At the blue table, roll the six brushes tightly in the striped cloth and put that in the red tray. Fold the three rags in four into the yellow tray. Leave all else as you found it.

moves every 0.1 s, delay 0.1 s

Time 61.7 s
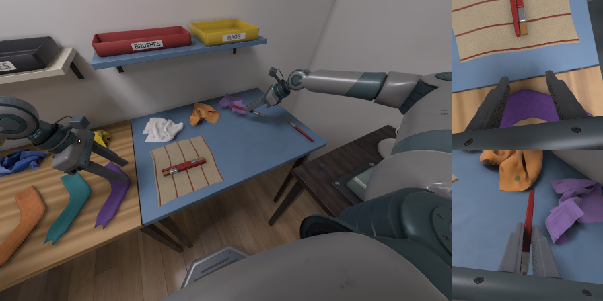C549 R522611410435570532544499590013e625549331 L410611318532594513538500408059e337557242 E477549

R469499459499487500500
R469499459499487500500
R468500458500487500500
R466500458500486500500
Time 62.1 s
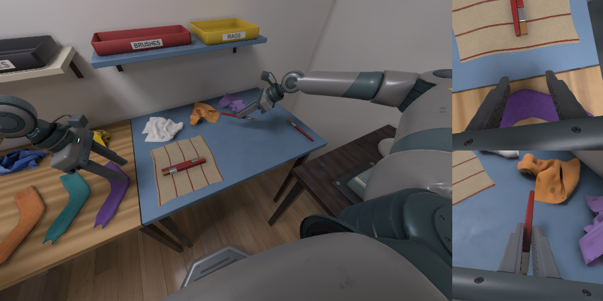C549 R510610395431570520528500596013e624549332 L410610318532594513538500408059e337557242 E477549

R465500458500485500500e486499513
R465500458500485500500e483497515
R465500457500485501500e482499515
R465501458500486501500e480500516
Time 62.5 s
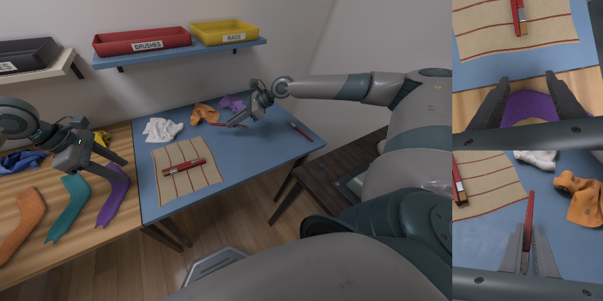C549 R498612380429570508511499599013e620550336 L410612318532594513538500408059e338558242 E477549

R464501458499486500500
R464501460499486500500
R464501460500486500500
R465502462500487500500e472500519
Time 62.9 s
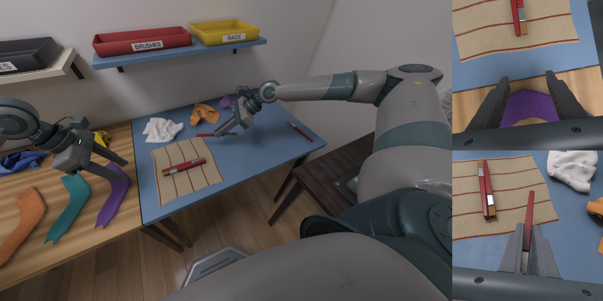C549 R484613366428570495493500600013e612549342 L410611318532594513538500408059e338557242 E477549

R466502464500488500500e469500519
R467503466500488500500e466501519
R467503468500489501500e465501518
R467502470500490501500e465501517
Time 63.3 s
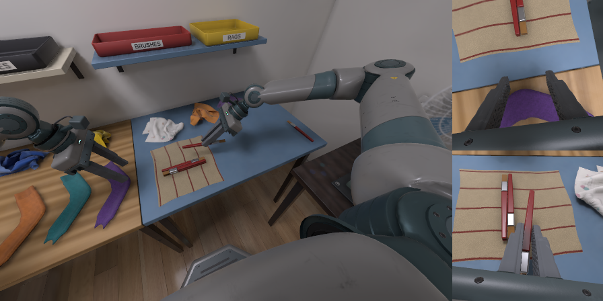C549 R472614353430570484478500597013e602549348 L410611318532594513538500408059e338557242 E477549

R468504472500491500500
R468508474500492500500
R468512475500493500500
R471516478500494500500
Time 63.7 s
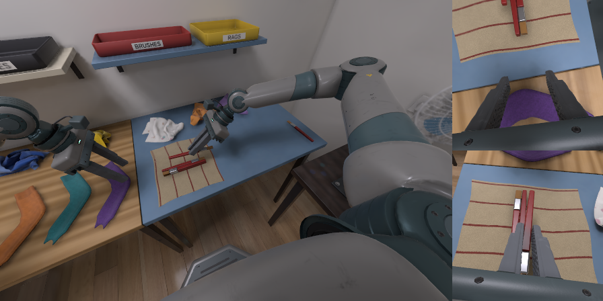C549 R460616344432570476467500594013e589549354 L410611318532594513538500408059e338557242 E477549

R477517483500495501500
R487515490
R495512495e490505503
R500508499e495501501
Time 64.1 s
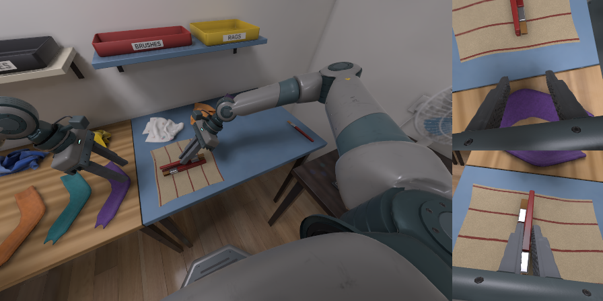C549 R452622338433569472461500592013e579554358 L411611318532594513538500408059e338557242 E477549

R501506499e496501501
R501504500e498505500
R501504499e499506500
Re499505500
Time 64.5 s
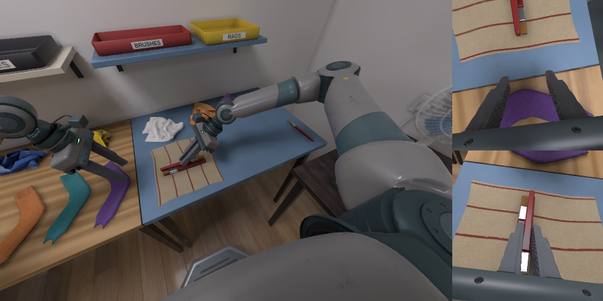C549 R452625338433569472462500592013e578554358 L411611318532594513538500408059e338557242 E477549

hold
hold
R500498499
hold
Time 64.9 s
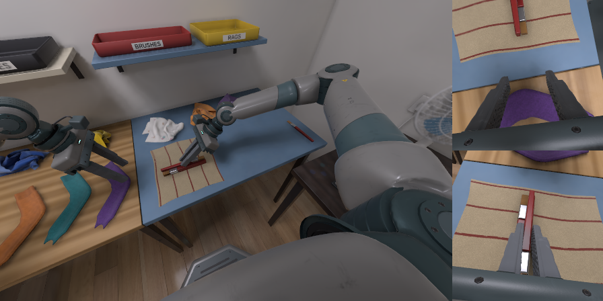C549 R452625338433569472462500592013e578555358 L411611318532594513538500408059e338557242 E477549

R500499499500500500511
hold
hold
hold
hold
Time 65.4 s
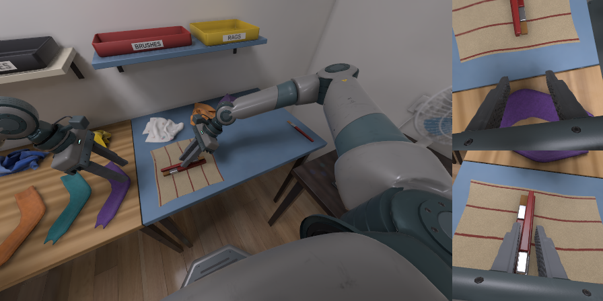C549 R452625338433569472462500592024e578555358 L411611318532594513538500408059e338557242 E477549

hold
hold
hold
R502500499
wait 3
R503482501500500500504
R506468502500500500506
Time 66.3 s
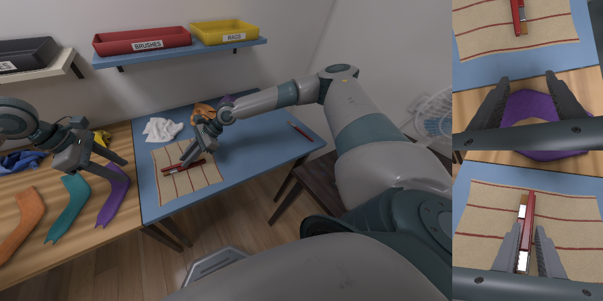C549 R453625338433569472462500592024e579555358 L411611318532594513538500408059e338557242 E477549

R512467504501501499500
R517480506501502498500
R523490509500505497500e519487493
R528494512500507495503
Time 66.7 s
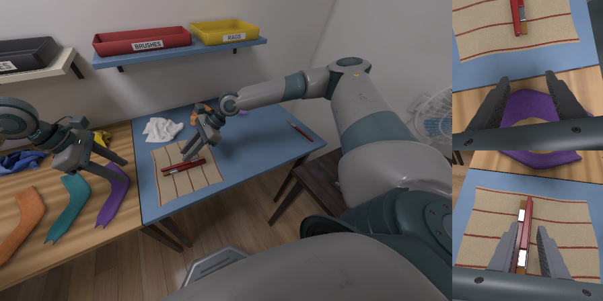C549 R456616340434570474463500593030e583550357 L411611318532594513538500408059e338557242 E477549

R534494515501509494500
R540494518502510492500
R546496520502512491500
R549498521501514490500e531486484
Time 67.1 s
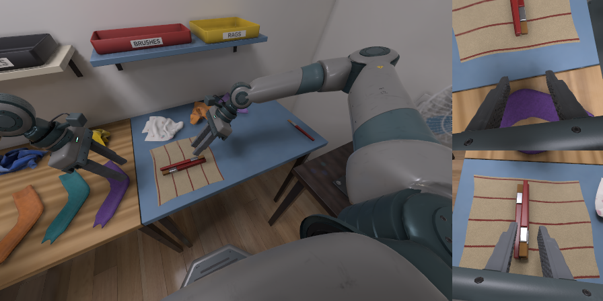C549 R468612345436575481473501596033e593543352 L410609318532594513538500408059e338556242 E477549

R552498523501515489500e534486482
R555498524501516489503e533486480
R558499525501517488500e532490479
R559498525501518488500e531492478
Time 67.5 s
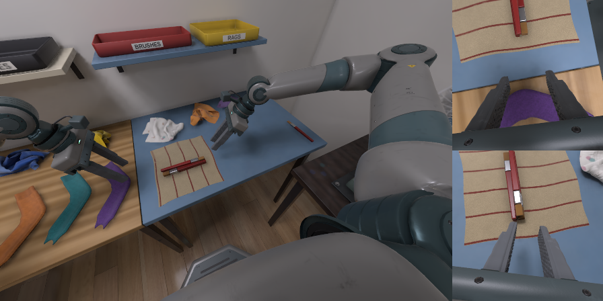C549 R486614353444583493491502600036e605540345 L410611318532594513538500408059e338557242 E477549

R559498525501518488500e527494479
R560499525500518488500e527498479
R559499525500518489500e524500480
R558500524499517489500e521501482
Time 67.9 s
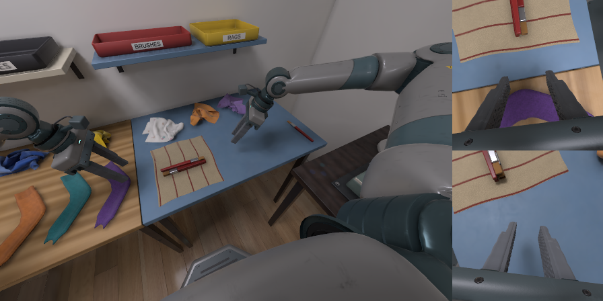C549 R507613363456590505514502599036e617537337 L410611318532594513538500408059e338557242 E477549

R555500522499516490500e519501483
R553499521499516491503e515502485
R551500520498516492500e514503486
R551501519497516492500
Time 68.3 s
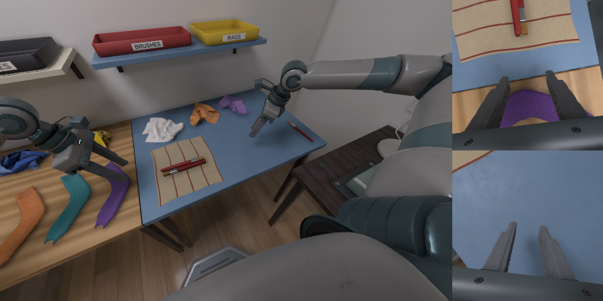C549 R528614371468594511534500594036e625538329 L410611318532594513538500408059e338557242 E477549

R553502520496517493500
R554503520496518493500
R556504521495518493500
R556504521495518493500e506502493
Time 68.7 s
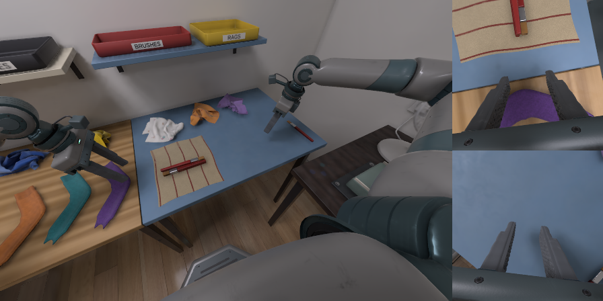C549 R547615379479597512553501585039e631541324 L410611318532594513538500408059e337557242 E477549

R555505520494518493500
R554505519495518493500
R552506518495518493500
R549505517495517493500
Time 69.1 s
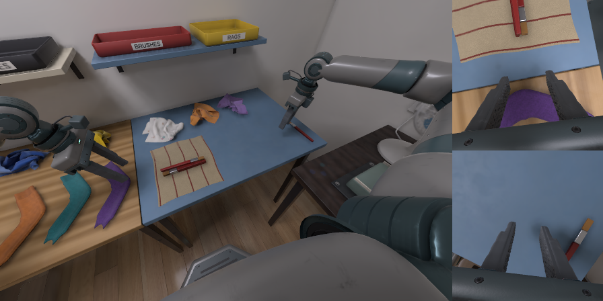C549 R567617386489599508571502570039e634542321 L410611318532594513538500408059e337557242 E477549

R544504516495515494500
R538503514496513495500e495498506
R532503511497511496500e495497506
R525502508498509497500e495496506
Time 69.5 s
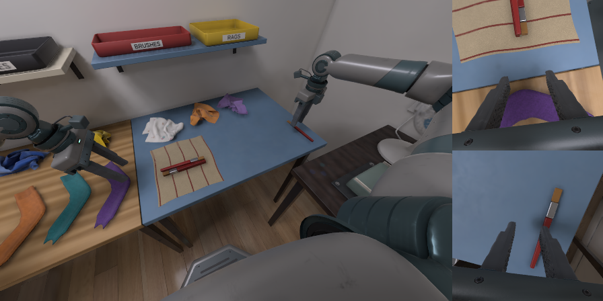C549 R583619393497600502584501555039e633543321 L410611318532594513538500408059e337557242 E477549

R515501504499505498500e496498505
hold
R501499499500500499500
hold
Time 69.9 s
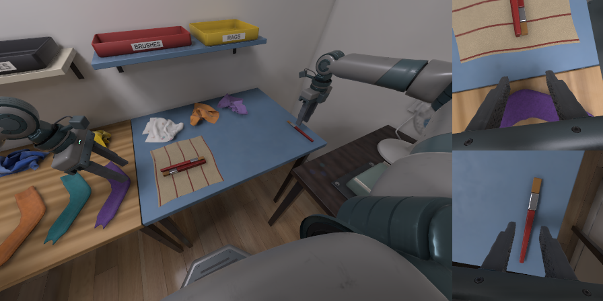C549 R590620395499600500588500548039e633542322 L410611318532594513538500408059e337557242 E477549

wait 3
R499498499
hold
hold
R500503499500501500500
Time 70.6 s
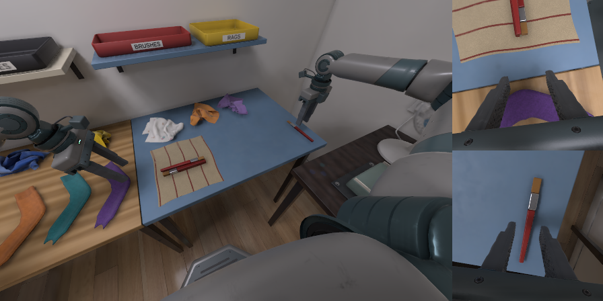C549 R590620395500600500588500548039e633542322 L410611318532594513538500408059e337557242 E477549

R500509499500501500497
R501515499500501500500
R501518499500501500500
R501519499500502500500
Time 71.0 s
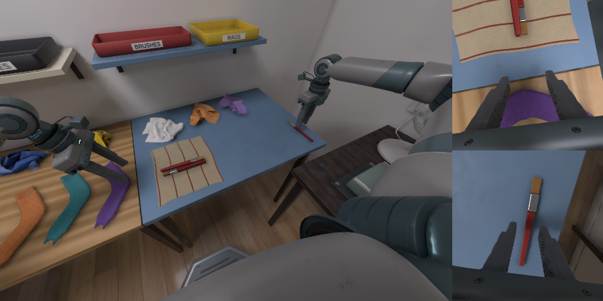C549 R590624395500600500588500547036e632543322 L410611318532594513538500408059e337557242 E477549

R501519499
R501516499
R500512499501501500500
R500507499501501500497
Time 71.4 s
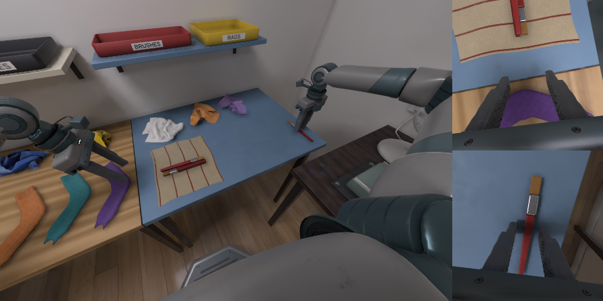C549 R591631395500600500589500546036e632545323 L410611318532594513538500408059e337557242 E477549

hold
hold
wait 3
R500498499500500500495
hold
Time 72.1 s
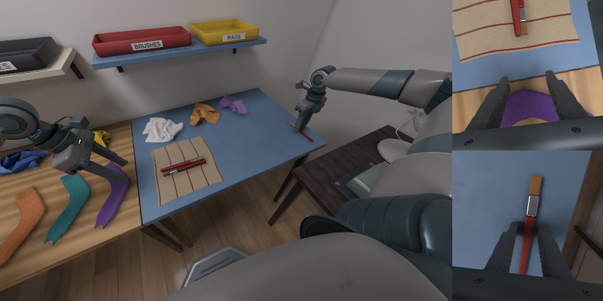C549 R591632395500600500589500545033e632545323 L410611318532594513538500408059e337557242 E477549

hold
R499499499500500500495
hold
R499499499500500500495
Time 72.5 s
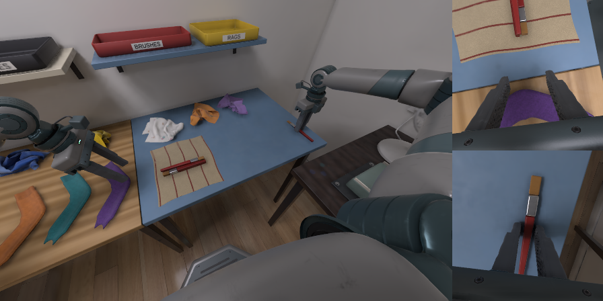C549 R591632395500600500589500545023e632545323 L410611318532594513538500408059e337557242 E477549

R500498499
R500498499500500500495
hold
R500499499500500500496
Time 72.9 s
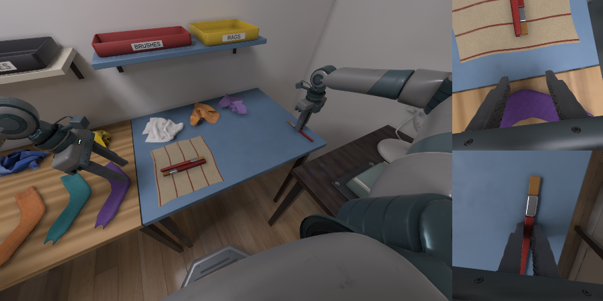C549 R591632395500600500589500545014e632545323 L410611318532594513538500408059e337557242 E477549

hold
R500499499500500500496
R499498499500500500505
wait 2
R498487498
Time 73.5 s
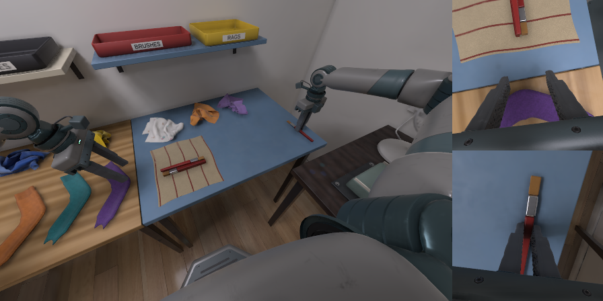C549 R591632395500600500589500545013e632545323 L410611318532594513538500408059e337557242 E477549

R496475497
R493468496
R491470495
R488478494
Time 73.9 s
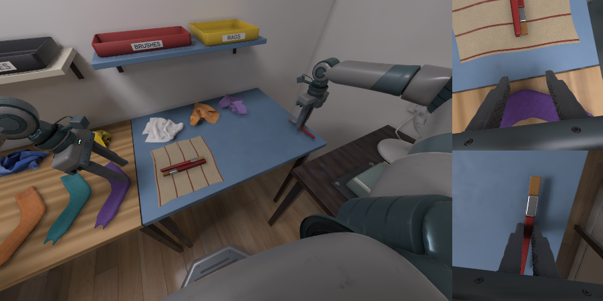C549 R589624394500600500589500545013e632544322 L410611318532594513538500408059e337557242 E477549

R486487493500498500500
R482492491500496500500
R478494489500494500500
R474494487500493500500
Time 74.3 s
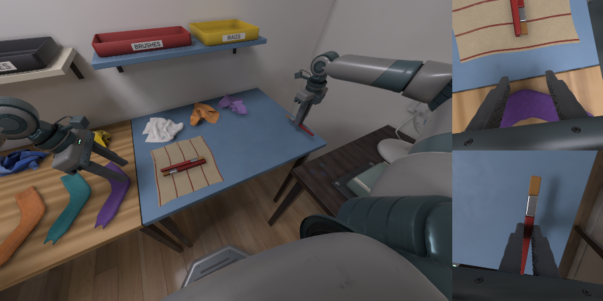C549 R584620392500600500588500548013e632543323 L410611318532594513538500408059e337557242 E477549

R471495485500491500500
R467495484500489500500
R465496482500487500500e489492511
R462496481500486500500e487489512
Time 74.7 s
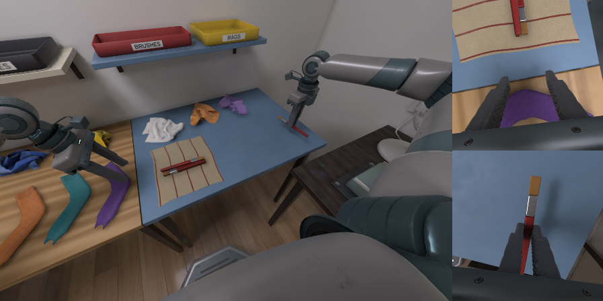C549 R573618387500600500582500558013e630542325 L410611318532594513538500408059e337557242 E477549

R459496480500485500500
R456495479499484501500
R454496477499483501500
R452496476499482501500
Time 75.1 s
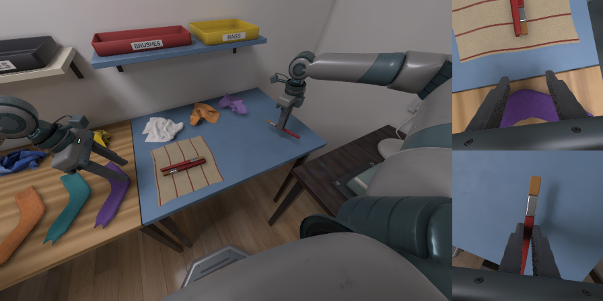C549 R558617380500600500569500572013e626538329 L410611318532594513538500408059e338557242 E477549

R451497475500481500500
R449497475500480500500e471489523
R448497475500480501500e466487524
R447497474499480501500e462488525
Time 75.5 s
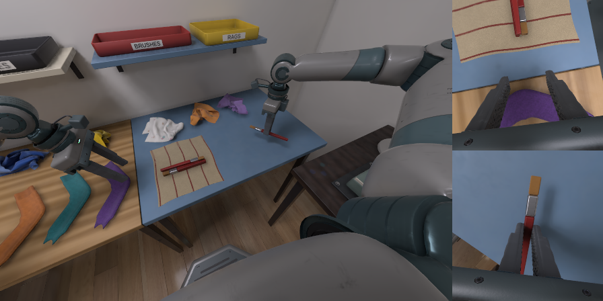C549 R540616372501600501550499587013e617535336 L410611318532594513538500408059e338557242 E477549

R447498474499480501500e458488525
R446498474500480501500
R445498474500480501500
R445498474500480501500
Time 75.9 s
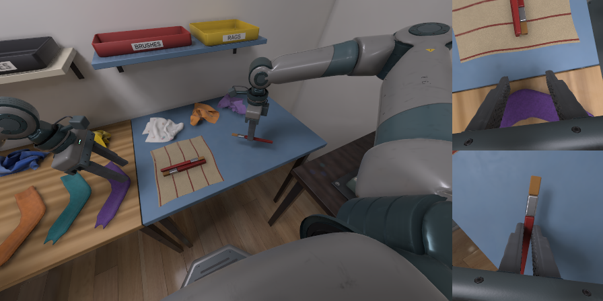C549 R521616363500600500526500597013e603531345 L410611318532594513538500408059e338557242 E477549

R446498474500481500500e448491521
R446498474500481500500e445491519
R447498474500482500500e444494517
R448498475499483501500e445496514
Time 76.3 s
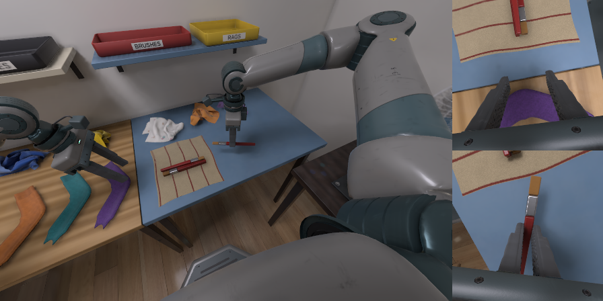C549 R501615354501600500502500600013e585527353 L410611318532594513538500408059e338557242 E477549

R449499476499484501500e446497511
R451499478500485501500
R452499478500486501500
R454499479500487501500
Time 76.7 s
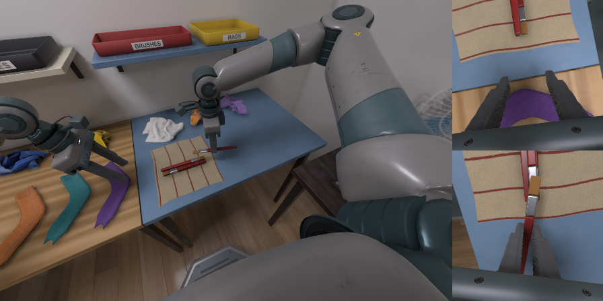C549 R482615346500600500482500598013e565525357 L411611318532594513538500408059e338557242 E477549

R455500479500489501500
R454505480500490501500e447503500
R453511481500491500500
R458516483500492500500
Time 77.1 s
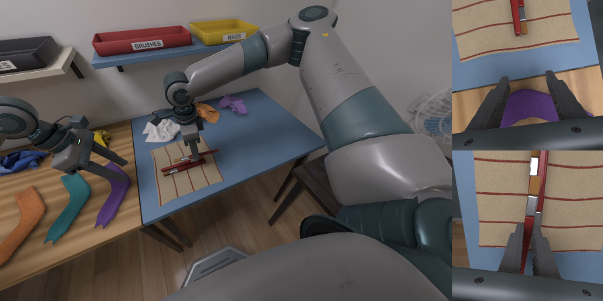C549 R465616338500600500468500595013e546526358 L411611318532594513538500408059e338557242 E477549

R466519486500494501500
R480515492
R493511496
R500508499
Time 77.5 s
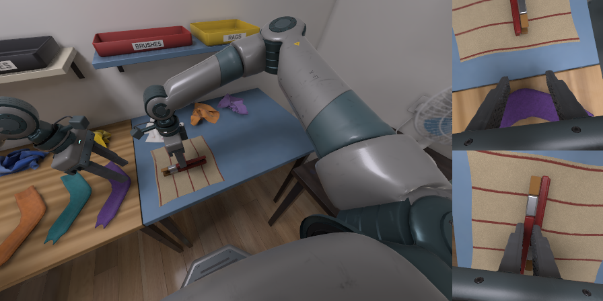C549 R454623334500600500462500592013e532530358 L411611318532594513538500408059e338557242 E477549

R502507499
R501505499
R501503499
R501502500
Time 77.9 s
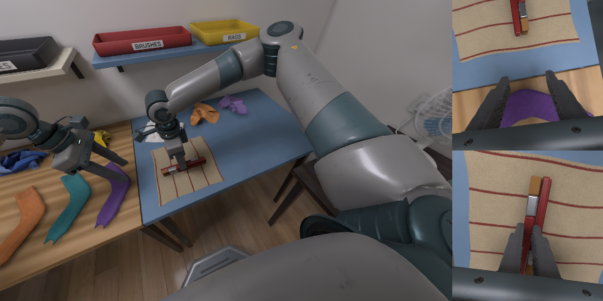C549 R454625334500600500462500592013e531532358 L411611318532594513538500408059e338557242 E477549

hold
hold
hold
hold
